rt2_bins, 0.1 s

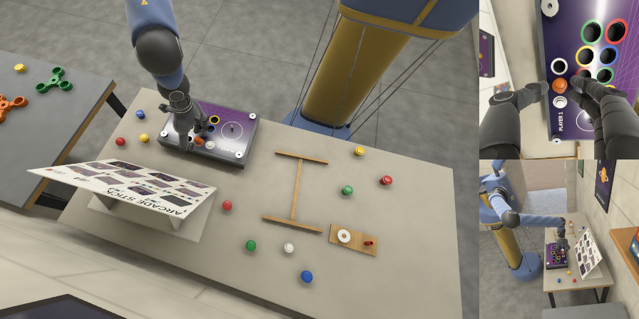R 691 -482 90, -1 0 -100, -100 -2 1, 38, tips 0 -31 177, 15 29 178, -15 29 178. Base. Camera 971 -182 765, -36 -17 -92, -40 92 -1

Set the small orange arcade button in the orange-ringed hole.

0 128 128 126 127 128 128 193 128 128 128 128 128 128 128 128 128 128 128 128
